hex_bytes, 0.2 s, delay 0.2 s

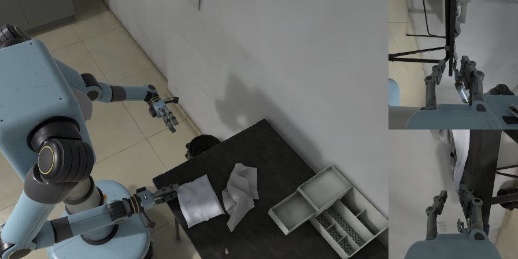R -46 1144 545, 89 11 44, -14 99 3, 30. L -67 1184 858, 54 2 -84, 2 -100 -1, 36. Camera 1185, 2 81 58, 100 -2 0

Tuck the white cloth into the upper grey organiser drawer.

7518097347D569E785B75800800800800800800A6D
